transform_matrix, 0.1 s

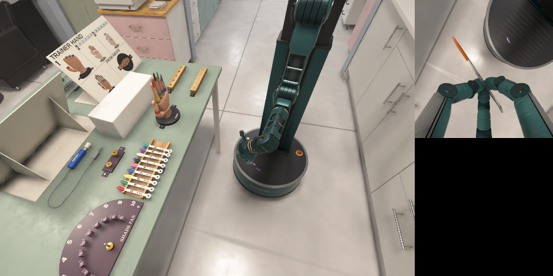R 345 -103 636, -19 -8 -98, -16 99 -5, 0, tips 0 -7 152, 9 5 153, -6 3 152. Base. Camera 922 9 1556, -54 -30 -79, -41 91 -7
matrix: -0.968 -0.163 -0.193 0.345 -0.149 0.985 -0.082 -0.103 0.204 -0.051 -0.978 0.636; gripper: 0.000; thumb: 0.000 -0.007 0.152; index: 0.009 0.005 0.153; middle: -0.006 0.003 0.152
base: 0.000 0.000 0.000

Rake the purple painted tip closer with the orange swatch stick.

matrix: -0.973 -0.143 -0.180 0.306 -0.112 0.979 -0.172 -0.113 0.201 -0.147 -0.969 0.607; thumb: 0.000 0.005 0.145; index: -0.009 -0.005 0.142; middle: 0.008 -0.005 0.142
